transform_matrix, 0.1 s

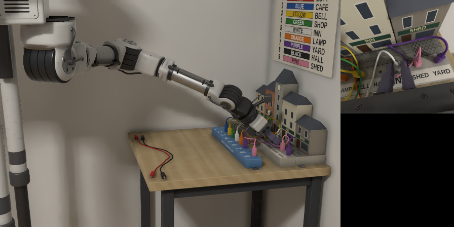R 934 174 54, 73 1 -68, 2 -100 1, 15. Base. Camera 318 -1146 517, 19 95 -25, 98 -19 0
matrix: 0.681 0.025 0.731 0.934 0.022 -1.000 0.013 0.174 0.732 0.007 -0.682 0.054; gripper: 0.015
base: 0.000 0.000 0.000

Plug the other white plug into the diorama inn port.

matrix: 0.687 0.025 0.726 0.934 0.024 -1.000 0.011 0.174 0.726 0.010 -0.688 0.053; gripper: 0.023
